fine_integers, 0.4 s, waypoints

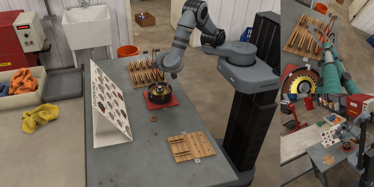R 473 -151 1117, -1 -91 -42, -40 -38 83, 7. Base. Camera 771 960 1753, -13 -79 -60, -98 21 -6
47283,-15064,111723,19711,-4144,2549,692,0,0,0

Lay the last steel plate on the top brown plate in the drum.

47960,-5310,105891,18302,-661,440,45,0,-13,0
